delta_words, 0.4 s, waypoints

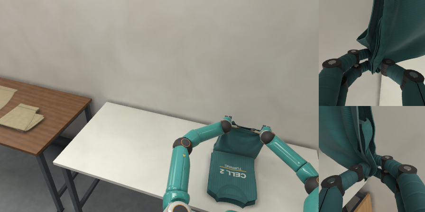R 642 1012 1111, 32 55 77, 21 -84 51, 0, tips 0 -11 146, 12 5 147, -12 4 147. L 439 1012 1194, 32 54 78, -21 84 -50, 2, tips 0 12 145, 12 -9 146, -12 -7 148. Base. Camera 1319, 1 60 80, 100 -2 0

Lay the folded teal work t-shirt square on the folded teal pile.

R left 28 down 31 near 80 tipnear 3 ccw 3 tipleft 1t500518492i500487494m500487494 L left 32 down 32 near 88 tipnear 3 ccw 3 tipleft 1 close 2t500485494i500510496m500514494 B500500500
